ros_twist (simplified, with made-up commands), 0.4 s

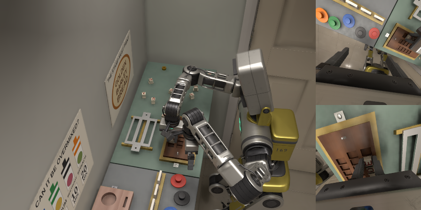R 410 -5 39, 0 0 -100, 99 -12 0, 26. L 325 229 242, 0 0 -100, 7 -100 0, 110. Base. Camera 345 1084 1382, 8 -70 -71, -99 -10 -2

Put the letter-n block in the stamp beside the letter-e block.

right_twist: {linear: {x: -0.003, y: -0.003, z: 0.052}, angular: {x: 0.00, y: 0.00, z: -0.02}}
right_gripper: {position: 0.026}
left_twist: {linear: {x: 0.000, y: 0.000, z: 0.000}, angular: {x: 0.00, y: 0.00, z: 0.00}}
left_gripper: {position: 0.110}
cmd_vel: {linear: {x: 0.000, y: 0.000}, angular: {z: 0.000}}
